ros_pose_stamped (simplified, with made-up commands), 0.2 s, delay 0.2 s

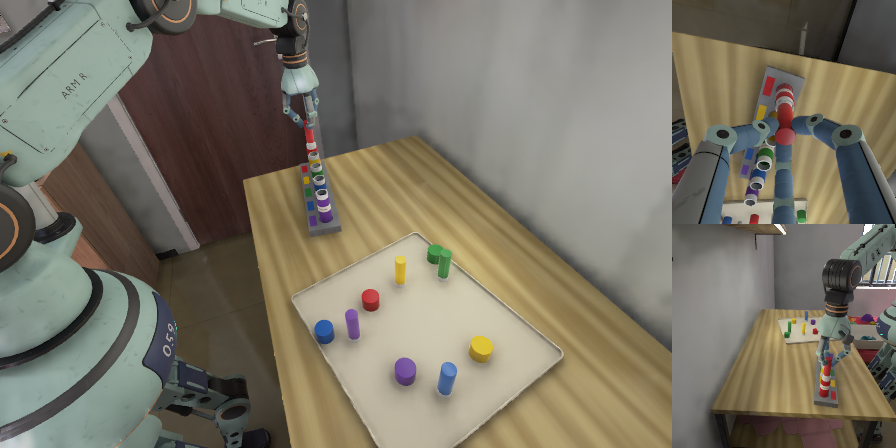R 476 478 166, 1 1 -100, 94 -35 0, 16, tips 0 -15 146, 15 9 146, -14 8 146. Base. Camera 328 -394 551, 16 74 -66, 95 -30 -11
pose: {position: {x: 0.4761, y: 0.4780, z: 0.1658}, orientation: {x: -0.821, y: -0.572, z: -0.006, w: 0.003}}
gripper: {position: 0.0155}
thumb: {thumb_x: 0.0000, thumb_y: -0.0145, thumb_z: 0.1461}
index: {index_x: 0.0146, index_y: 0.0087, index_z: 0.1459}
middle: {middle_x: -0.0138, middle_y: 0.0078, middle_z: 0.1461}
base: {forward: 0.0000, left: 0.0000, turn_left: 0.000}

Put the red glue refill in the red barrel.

pose: {position: {x: 0.4770, y: 0.4782, z: 0.1374}, orientation: {x: -0.821, y: -0.572, z: -0.006, w: 0.003}}
gripper: {position: 0.0005}
thumb: {thumb_x: 0.0000, thumb_y: -0.0025, thumb_z: 0.1399}
index: {index_x: -0.0010, index_y: -0.0002, index_z: 0.1370}
middle: {middle_x: 0.0022, middle_y: -0.0015, middle_z: 0.1370}
base: {forward: 0.0001, left: 0.0001, turn_left: 0.000}
